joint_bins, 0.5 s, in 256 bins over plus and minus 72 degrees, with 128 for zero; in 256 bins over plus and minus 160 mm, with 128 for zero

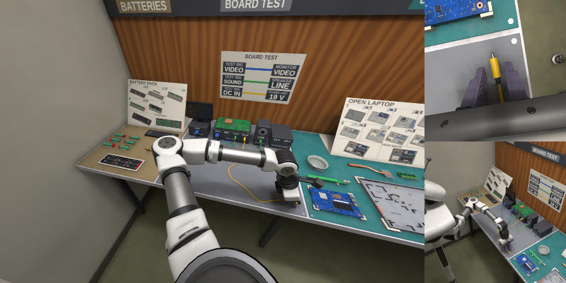R joints -43 92 94 128 89 62 5, 591 -229 16, 0 -41 -91, -100 -1 1, 27. Torso joints 559. Base. Camera 253 19 557, 74 17 -65, 22 -98 0

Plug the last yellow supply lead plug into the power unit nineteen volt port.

128 128 128 128 128 128 128 0 128 128 128 128
